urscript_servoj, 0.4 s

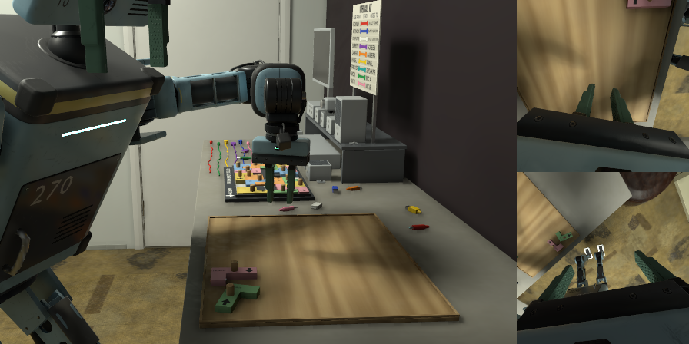R joints 13 146 47 97 144 -96 42, 411 -232 414, 0 0 -100, 0 -100 0, 110. L joints 128 61 -94 125 96 -90 -16, 416 263 115, -1 0 -100, -99 -16 1, 30. Torso joints 365. Base. Camera 789 -777 444, -36 90 -24, 93 38 0
servoj([0.2336, 2.5413, 0.8220, 1.6857, 2.5179, -1.6784, 0.7330]) # right
rq_move(0) # right
servoj([2.2329, 1.0620, -1.6370, 2.1862, 1.6678, -1.5764, -0.2831]) # left
rq_move(187) # left
set_torso([0.365])
set_base([0.000, 0.000, 0.0000])

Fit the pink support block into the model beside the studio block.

servoj([0.2324, 2.5411, 0.8219, 1.6868, 2.5181, -1.6769, 0.7334]) # right
servoj([2.2202, 0.7315, -1.6426, 2.1811, 1.6651, -1.5237, 0.0296]) # left
